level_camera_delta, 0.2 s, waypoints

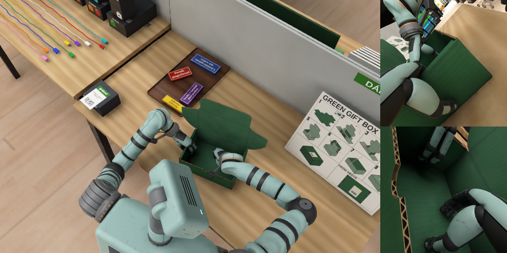R 104 1341 644, 0 100 0, -25 0 97, 48, tips 12 9 105, 17 70 105, 3 69 105. L -20 1326 690, 19 98 -9, -88 21 42, 11, tips 13 -26 104, 17 -50 104, 3 -50 104. Base. Camera 1356, -1 85 52, 100 1 0

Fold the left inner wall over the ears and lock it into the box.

R501510499500500500502t501500500i500501500m500502501 L501488501502500505504t500502499i500497500m500496500 B500500500
